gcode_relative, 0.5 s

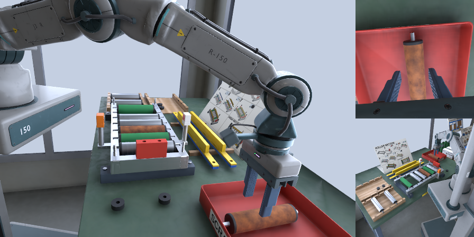R 748 -163 71, 1 0 -100, -38 92 0, 47. Base. Camera 601 -544 367, -7 94 -34, 99 11 9

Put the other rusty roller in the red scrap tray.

G91 G1 X-79.7 Y64.7 Z48.8 A0.1 B0.3 C-0.1 S50.7
